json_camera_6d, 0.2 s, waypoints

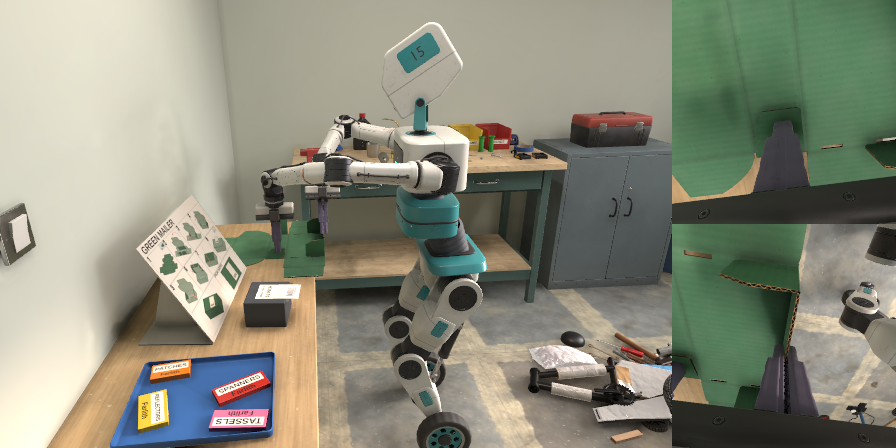R -45 25 1753, 3 100 -2, 100 -3 2, 2. L -206 89 1672, 3 93 36, 100 -4 4, 0. Base. Camera 698, -3 -93 -36
{"right": {"position": [-0.045, 0.025, 1.753], "rotation": [-0.024, 0.022, 0.999, 0.999, -0.033, 0.025], "gripper": 0.002}, "left": {"position": [-0.206, 0.089, 1.672], "rotation": [-0.048, -0.355, 0.933, 0.998, -0.043, 0.035], "gripper": 0.000}, "base": [0.000, 0.000, 0.000]}

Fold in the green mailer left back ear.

{"right": {"position": [-0.045, 0.027, 1.753], "rotation": [-0.024, 0.020, 1.000, 0.999, -0.038, 0.025], "gripper": 0.000}, "left": {"position": [-0.207, 0.093, 1.676], "rotation": [-0.047, -0.360, 0.932, 0.999, -0.040, 0.035], "gripper": 0.000}, "base": [0.000, 0.000, 0.000]}
